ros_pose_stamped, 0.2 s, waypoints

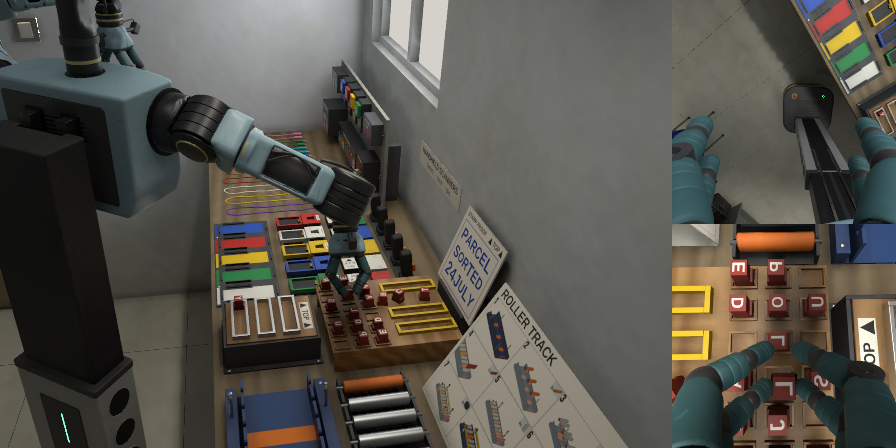R 339 -409 66, -37 -26 -89, -58 82 0, 13, tips 19 -15 131, 19 14 130, -19 17 132, -19 -17 132. L 352 213 464, 0 0 -100, 0 -100 0, 112, tips 19 66 131, 19 -66 131, -19 -66 131, -19 66 131. Base. Camera -768 -871 911, 79 36 -49, 42 -91 2
right_pose: {position: {x: 0.3388, y: -0.4088, z: 0.0659}, orientation: {x: 0.294, y: -0.927, z: 0.071, w: 0.223}}
right_gripper: {position: 0.0134}
right_thumb: {thumb_x: 0.0186, thumb_y: -0.0153, thumb_z: 0.1307}
right_index: {index_x: 0.0186, index_y: 0.0142, index_z: 0.1301}
right_middle: {middle_x: -0.0186, middle_y: 0.0171, middle_z: 0.1319}
right_ring: {ring_x: -0.0186, ring_y: -0.0170, ring_z: 0.1318}
left_pose: {position: {x: 0.3523, y: 0.2125, z: 0.4641}, orientation: {x: -1.000, y: -0.001, z: 0.001, w: 0.000}}
left_gripper: {position: 0.1117}
left_thumb: {thumb_x: 0.0186, thumb_y: 0.0661, thumb_z: 0.1310}
left_index: {index_x: 0.0186, index_y: -0.0661, index_z: 0.1310}
left_middle: {middle_x: -0.0186, middle_y: -0.0661, middle_z: 0.1310}
left_ring: {ring_x: -0.0186, ring_y: 0.0661, ring_z: 0.1310}
base: {forward: 0.0000, left: 0.0000, turn_left: 0.000}

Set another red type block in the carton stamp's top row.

right_pose: {position: {x: 0.3092, y: -0.3674, z: 0.0770}, orientation: {x: 0.294, y: -0.926, z: 0.070, w: 0.225}}
right_gripper: {position: 0.0167}
right_thumb: {thumb_x: 0.0186, thumb_y: -0.0166, thumb_z: 0.1312}
right_index: {index_x: 0.0186, index_y: 0.0158, index_z: 0.1309}
right_middle: {middle_x: -0.0186, middle_y: 0.0152, middle_z: 0.1315}
right_ring: {ring_x: -0.0186, ring_y: -0.0151, ring_z: 0.1315}
left_pose: {position: {x: 0.3523, y: 0.2126, z: 0.4641}, orientation: {x: -1.000, y: 0.000, z: 0.001, w: 0.000}}
